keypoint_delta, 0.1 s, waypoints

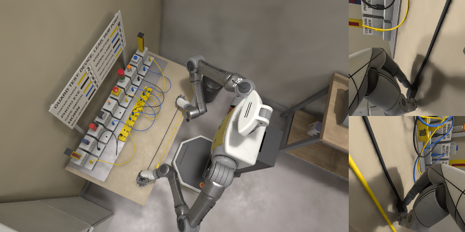R 224 1564 687, 27 70 66, -91 -4 42, 7, tips 16 34 133, 17 67 134, 7 47 79, -11 44 71. L -68 1564 50, -32 71 -63, 91 4 -42, 13, tips 15 -30 135, 16 -71 135, 7 -47 80, -11 -44 71. Base. Camera 1580, 10 94 33, 99 -10 0

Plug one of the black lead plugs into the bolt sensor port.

R500499501495501500504501497t500504499i501496499m499500498r500500498 L499499500506501499498501502t500500499i500500500m500500500r500500500 B500499500
